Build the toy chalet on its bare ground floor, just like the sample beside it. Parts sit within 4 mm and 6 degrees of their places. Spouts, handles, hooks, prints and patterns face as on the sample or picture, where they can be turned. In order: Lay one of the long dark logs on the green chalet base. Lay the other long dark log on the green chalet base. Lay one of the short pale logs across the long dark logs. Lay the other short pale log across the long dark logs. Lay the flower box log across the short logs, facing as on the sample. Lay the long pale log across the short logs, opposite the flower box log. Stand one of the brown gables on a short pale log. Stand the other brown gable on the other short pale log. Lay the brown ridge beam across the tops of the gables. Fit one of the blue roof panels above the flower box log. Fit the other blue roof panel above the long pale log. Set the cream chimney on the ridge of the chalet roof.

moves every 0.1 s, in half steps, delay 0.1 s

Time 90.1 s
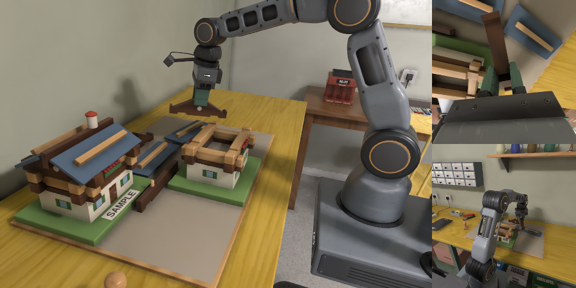C526 R496569455489599504496495600024e576499413

R572480417492548488500
R561498429493540490500
R540518452496528493500
R521530477497516495500
R507522493498508497500
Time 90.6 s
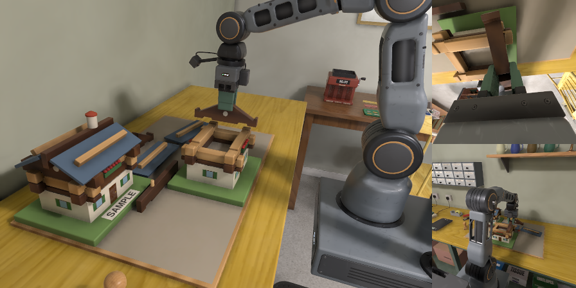C526 R511568437498600501532500595024e588495406

hold
R500500500
hold
hold
R500496500506500498500
R500492500511500498500
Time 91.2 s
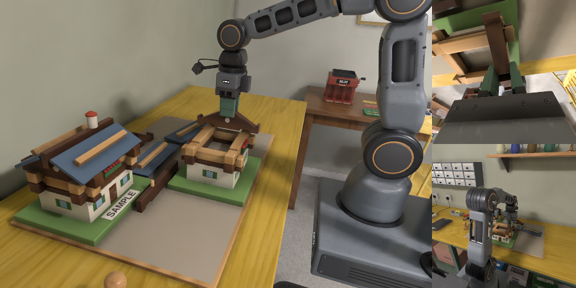C526 R512570436500600501534499594024e587495406

R499492498512500497500
R500494500511500495500
R500500500
R500504500
R500506500
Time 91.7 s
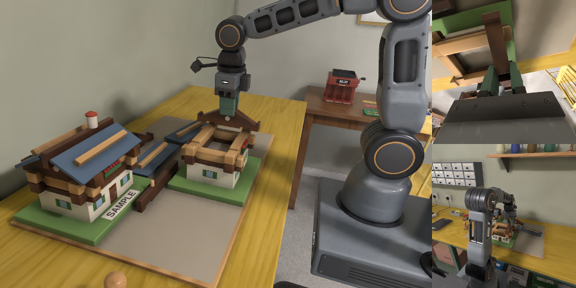C526 R512569436502600509534491594024e587495405

R500506500
R500508500
R500508500
R500510500
R500512500
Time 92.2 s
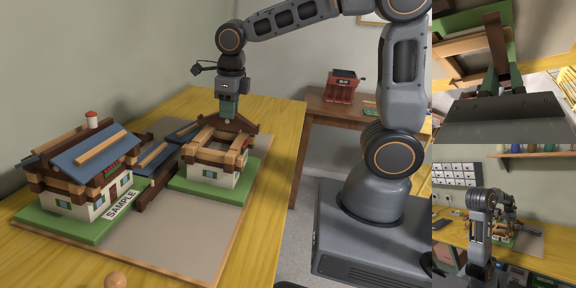C526 R512571436502600509534491594024e587496405

R500510500
R500506500
hold
hold
R500502500500500500513
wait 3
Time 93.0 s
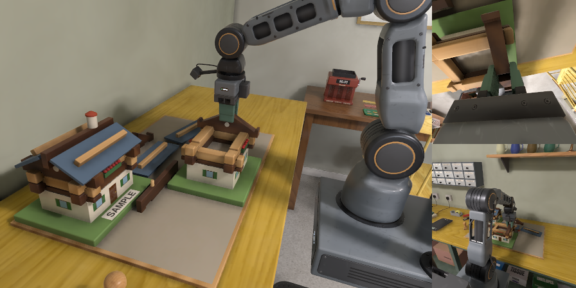C526 R512573436502600509534491594024e586496405

hold
hold
hold
hold
R500488500500498500500
R496468498500494500500
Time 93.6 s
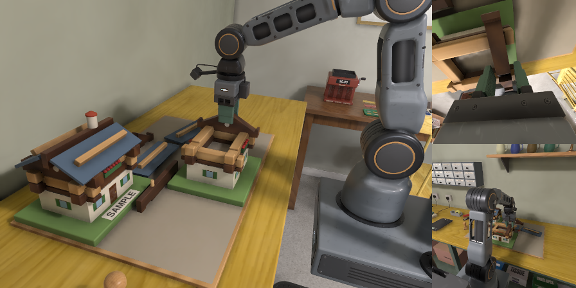C526 R512573436502600509533491594037e586496405

R472466504500484500506
R433480515500468500500
R403502523497452499500
R395520526498440501500
R395528526499434503500
